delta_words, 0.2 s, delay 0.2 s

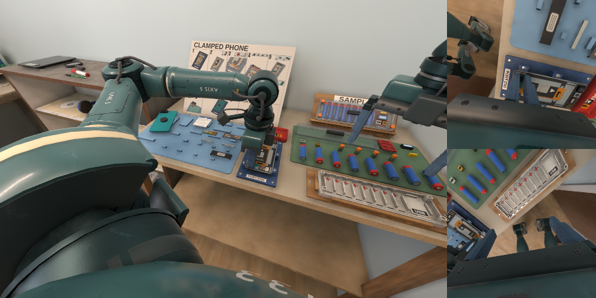R 309 209 244, 0 100 0, 67 0 -74, 110. L 81 343 355, 0 100 0, 34 0 94, 9. Base. Head 48 40. Camera 384, 0 64 77, 100 0 0

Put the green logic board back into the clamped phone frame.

L left 3 up 13 away 4 cw 1 open 38 B500500500
